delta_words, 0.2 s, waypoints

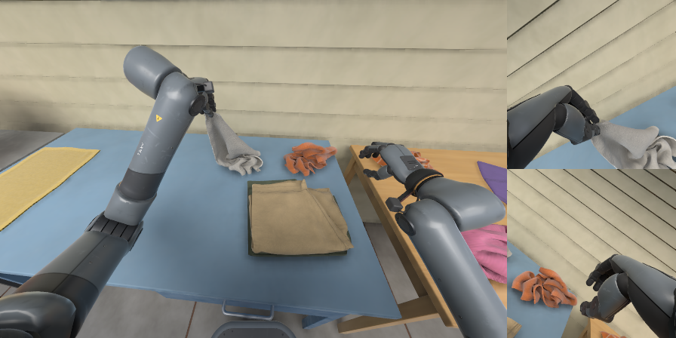R 338 330 379, -5 75 66, -5 -67 74, 31, tips 17 23 124, 26 70 124, 6 70 125, -15 70 121. L -133 223 506, 15 92 36, -1 36 -93, 0, tips 17 -37 124, 24 -55 126, 6 -52 126, -13 -47 121. Base. Head 0 43. Camera 1323, 0 68 73, 100 0 0

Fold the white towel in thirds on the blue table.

R right 0 close 1t500500500i500501500r500500500 L left 2 up 13 near 18 tipaway 1 cw 4t503470486i498520491m500512493r500499500 B500500500
